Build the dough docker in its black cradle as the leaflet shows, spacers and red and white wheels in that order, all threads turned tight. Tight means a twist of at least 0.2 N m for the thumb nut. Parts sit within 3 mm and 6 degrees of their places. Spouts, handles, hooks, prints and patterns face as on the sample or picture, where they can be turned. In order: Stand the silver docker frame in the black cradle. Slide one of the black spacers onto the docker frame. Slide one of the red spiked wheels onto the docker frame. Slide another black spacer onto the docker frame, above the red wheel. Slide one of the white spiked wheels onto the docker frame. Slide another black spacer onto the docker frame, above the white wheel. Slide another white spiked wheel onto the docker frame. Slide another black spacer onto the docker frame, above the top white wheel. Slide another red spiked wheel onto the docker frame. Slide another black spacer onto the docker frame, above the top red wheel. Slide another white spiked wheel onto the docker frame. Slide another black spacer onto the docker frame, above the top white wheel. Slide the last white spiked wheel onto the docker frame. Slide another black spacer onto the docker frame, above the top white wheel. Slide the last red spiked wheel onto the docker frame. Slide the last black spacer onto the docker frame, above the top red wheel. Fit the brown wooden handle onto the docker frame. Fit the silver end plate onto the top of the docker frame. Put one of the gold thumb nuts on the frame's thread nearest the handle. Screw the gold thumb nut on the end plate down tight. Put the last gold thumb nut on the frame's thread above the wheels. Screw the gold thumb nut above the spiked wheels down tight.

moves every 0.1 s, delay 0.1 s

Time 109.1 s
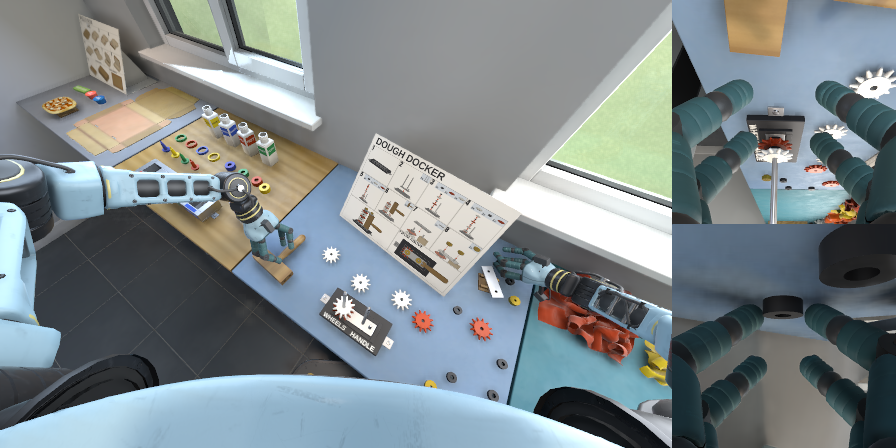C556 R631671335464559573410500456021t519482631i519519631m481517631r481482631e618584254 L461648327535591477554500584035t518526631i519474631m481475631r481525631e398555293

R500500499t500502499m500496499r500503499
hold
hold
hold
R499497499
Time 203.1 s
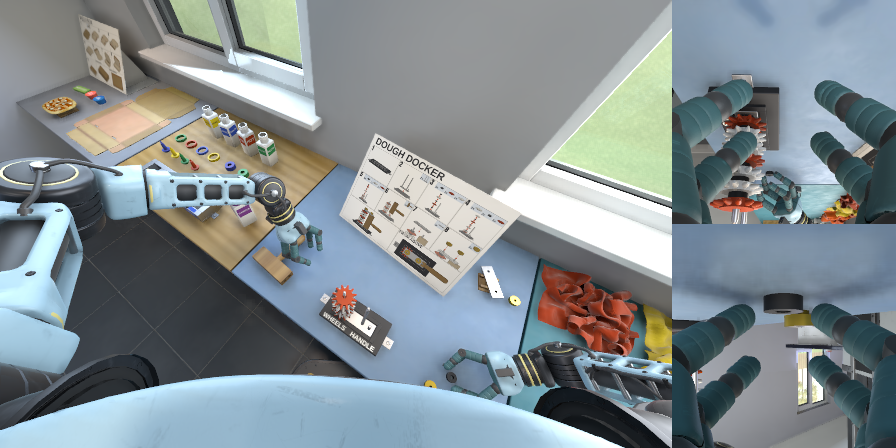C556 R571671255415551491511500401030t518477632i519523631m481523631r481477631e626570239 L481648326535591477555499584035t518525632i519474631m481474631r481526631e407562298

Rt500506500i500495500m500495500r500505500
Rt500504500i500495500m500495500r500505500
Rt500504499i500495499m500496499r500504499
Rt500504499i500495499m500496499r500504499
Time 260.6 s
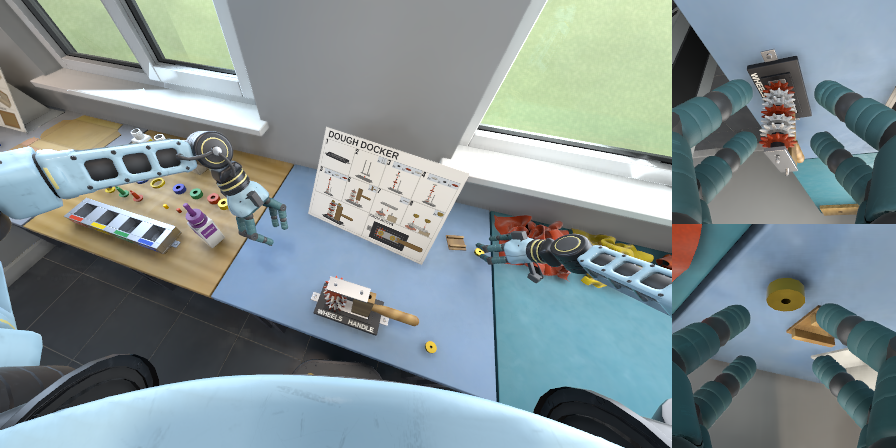C556 R619664340475582551410500456038t518473631i519527631m481527631r481473631e623570253 L461623327536591478554500584035t518525632i519474631m481474631r481526631e391551285

R497505505500514500500
R496507507500519500500
R494509508500522500500
R495509508500522500500
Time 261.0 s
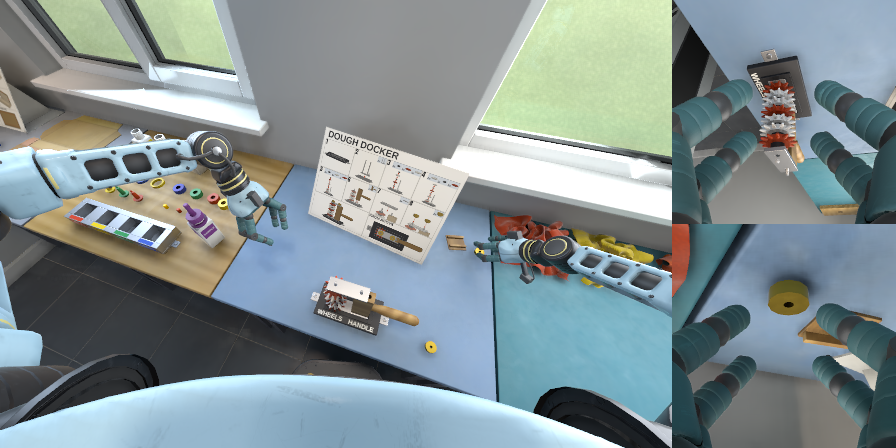C556 R618667343486582555403500474038t518473631i519527631m481527631r481473631e623569257 L461623327536591478554500584035t518525632i519474631m481474631r481526631e391551285

R496508507501518500500
R496507505501513501500e494499516
R499508502500510500500
R501508500
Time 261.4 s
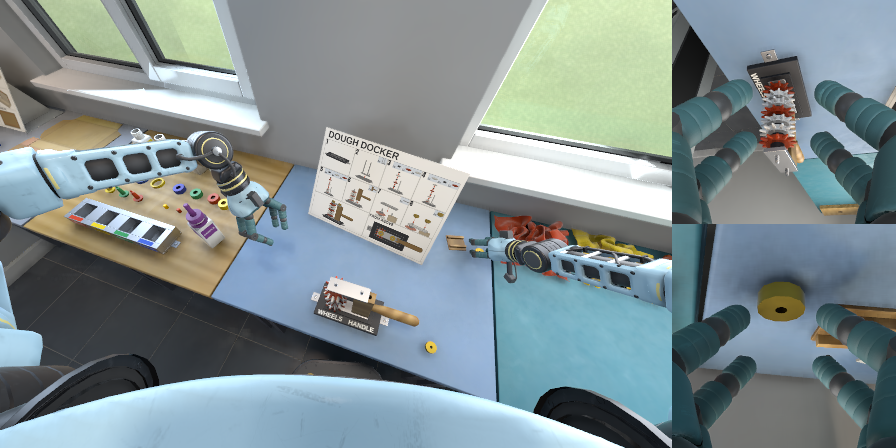C556 R617671345495582557400499492038t518473631i519527631m481527631r481473631e620568262 L461623327536591478554500584035t518525632i519474631m481474631r481526631e391551285

R502505499t500506500i500495500m500495500r500506500
hold
Rt500506500i500494500m500495500r500506500
Rt500506500i500494500m500495500r500506500
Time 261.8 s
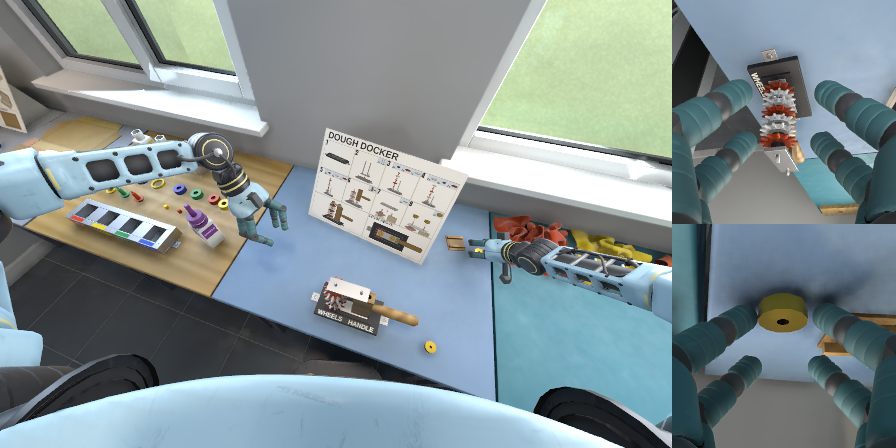C556 R617672346497582557400500495029t518478632i519523631m481522631r481479631e620570262 L461624327536591478554499584035t518525632i519474631m481474631r481526631e391551285

Ri500494500m500495500
Rt500503499i500496499m500497499r500503499
Rt500505498i500491497m500493498r500507497
Rt500508497i500486495m500490496r500511496
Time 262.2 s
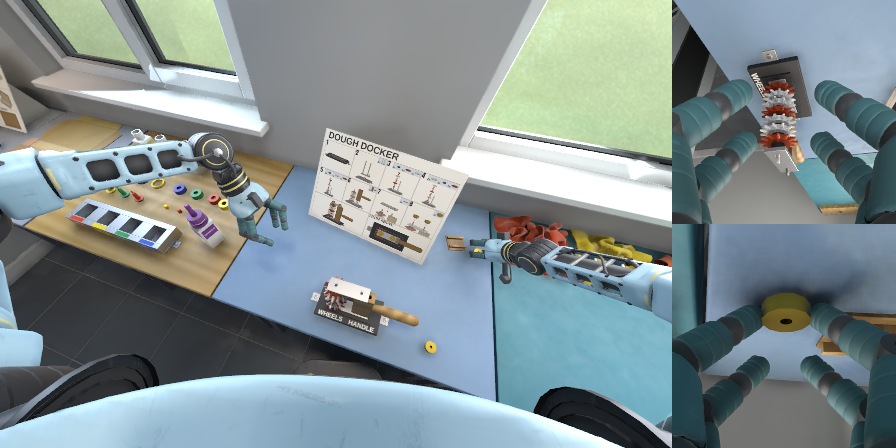C556 R617672346497582557400500495023t518482631i519521631m481517630r481484630e620570262 L461624327536591478554500584035t518525632i519474631m481474631r481526631e391552285

Rt500508497i500485495m500489496r500511496
Rt500509497i500485495m500492497r500508497
hold
hold
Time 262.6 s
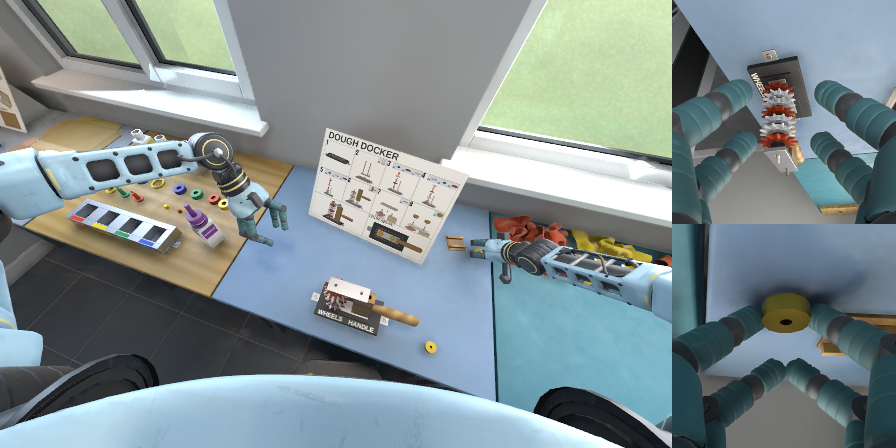C556 R617672345497582557400500495021t518483631i519520631m481508627r481494627e620570262 L461624327536591478554500584035t518525632i519474631m481474631r481526631e391551285

R500498499
R499495499
R495487497501497500500t500507498i500487496m500500501r500500501
R488479494501494500500t500505499i500491498m500504502r500496502
R475473487500487500500t500504499i500493498m500505502r500495502
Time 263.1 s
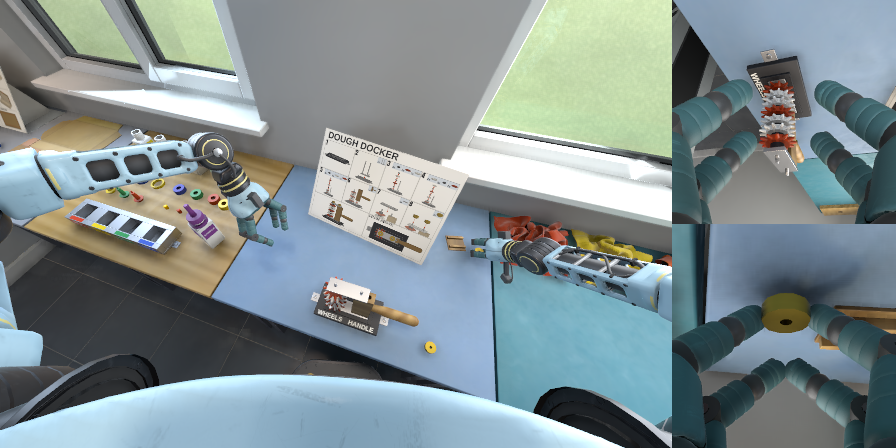C556 R616669345495582557400500492022t518482631i519520631m481509628r481493628e621568260 L461624327536591478554500584035t518525632i519474631m481474631r481526631e391551285

R460470481500479500500i500492498e511481483
R445470474500471500500r500498501e511481479
R434471470500465500500t500506498i500490497m500499499r500501499
R427471467500462501500t500507498i500488497m500496499r500504499
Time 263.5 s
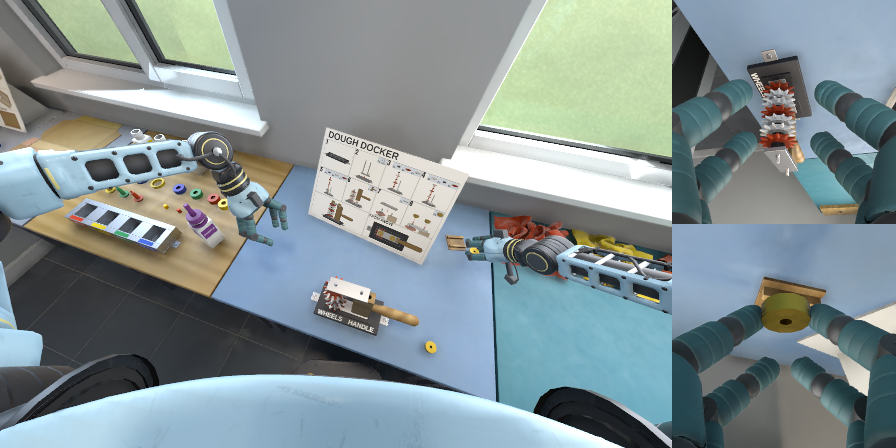C556 R600658337479582553407501463022t518482631i519521631m481512629r481489629e625561253 L461623327536591478554500584035t518525632i519474631m481474631r481526631e391551285

R424471466500460501500t500508497i500486496m500495498r500505498
R424471465500460501500t500509497i500485495m500495498r500505498
R424471465500459501500i500486495m500497499
R425471465500459501500t500507498i500487496m500499500r500501500
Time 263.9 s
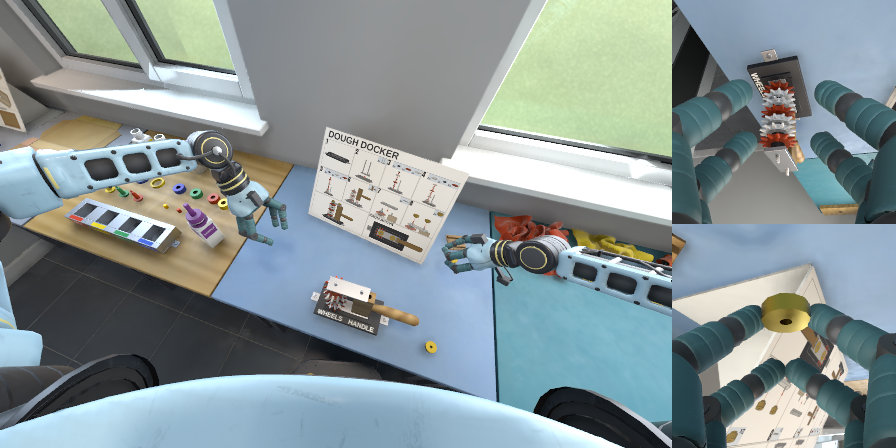C556 R574648325458582538434501425021t518483631i519520631m481508627r481494627e627559249 L461623327536591478554500584035t518525632i519474631m481474631r481526631e391551285

R425472464499459501500i500488496m500501500r500499500
R426472464499460501500t500506499i500489497m500502501r500498501e494496524
R427471464499460501500i500490497m500503501r500497501
R428471465500460501500t500506498i500491497
